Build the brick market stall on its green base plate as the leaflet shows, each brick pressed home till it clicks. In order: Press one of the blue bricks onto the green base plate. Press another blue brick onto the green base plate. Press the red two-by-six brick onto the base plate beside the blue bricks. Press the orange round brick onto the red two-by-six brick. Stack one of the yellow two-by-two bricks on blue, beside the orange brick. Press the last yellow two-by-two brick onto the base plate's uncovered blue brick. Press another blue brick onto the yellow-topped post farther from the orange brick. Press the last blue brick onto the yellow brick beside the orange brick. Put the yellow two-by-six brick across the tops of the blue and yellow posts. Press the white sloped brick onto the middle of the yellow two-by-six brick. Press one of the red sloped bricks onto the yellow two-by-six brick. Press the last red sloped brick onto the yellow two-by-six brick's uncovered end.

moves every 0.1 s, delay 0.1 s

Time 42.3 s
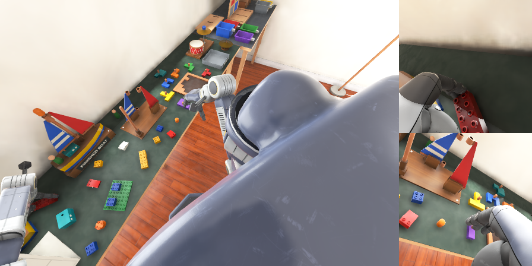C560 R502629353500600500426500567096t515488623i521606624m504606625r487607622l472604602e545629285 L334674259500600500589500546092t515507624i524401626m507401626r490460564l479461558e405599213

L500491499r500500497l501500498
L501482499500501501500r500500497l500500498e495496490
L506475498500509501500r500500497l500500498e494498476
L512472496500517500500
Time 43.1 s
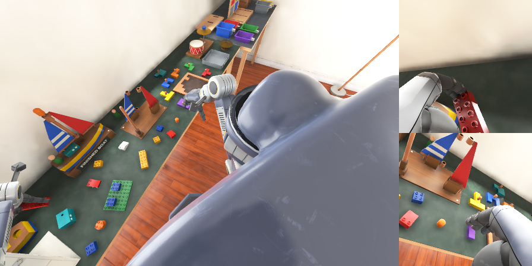C560 R502629353500600500426500567096t515488623i521606624m504606625r487607622l472604602e546629285 L340659257499600500599501515090t515507625i524402626m507402626r491459558l479460553e405600192

L512489495500511499500
hold
Lr500498499
L500499500500500500500
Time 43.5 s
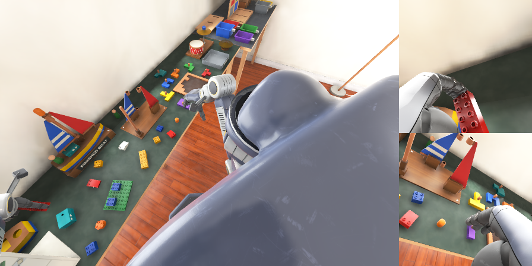C560 R502629353500600500426500567096t515488623i521606624m504606625r487607622l472604602e545629285 L345655255500600500600500496090t514507625i524402626m507402626r490459556l478459551e407600183

hold
L501499499t503454500 B498493500
B494480500
B490466500
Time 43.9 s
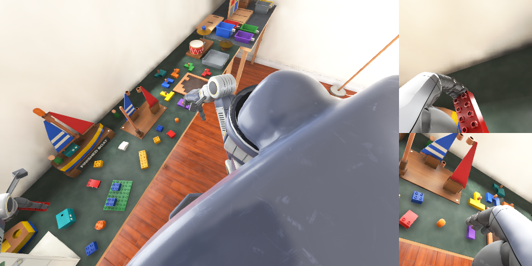C560 R502629353500600500426500567096t515488623i521606624m504606625r487607622l472604602e546629286 L345655255500600500600500496090t514507625i524402626m507402626r490457556l478459551e408600184

B487455500
B485447499
B485444499
B485445500
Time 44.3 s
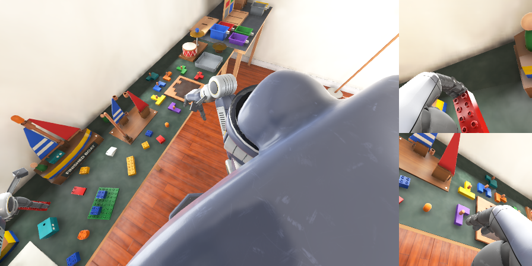C560 R502629353500600500426500568096t515488623i521606624m504606625r487607622l472604602e546629285 L346655256500600500600500496090t515507625i524402626m507402626r490457556l478459551e408600183

B486449500
B488457500
B491469500
B495482500
